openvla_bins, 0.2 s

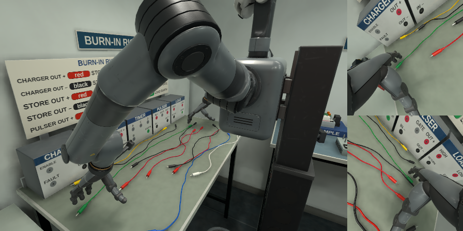R 182 45 1218, 23 94 25, -89 10 45, 96, tips 17 -37 107, 32 130 106, 6 131 107, -20 131 104. L -216 266 577, 22 95 21, 89 -11 -45, 96, tips 17 36 107, 32 -130 107, 6 -131 107, -21 -131 104. Base. Camera 495, 0 -94 -33

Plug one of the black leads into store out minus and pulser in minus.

125 128 127 129 128 129 255 128 128 128 128 128 128 128 128 128 128 128 128 128 127 132 128 128 128 255 128 128 128 128 128 128 128 128 128 128 128 128 128 128 128
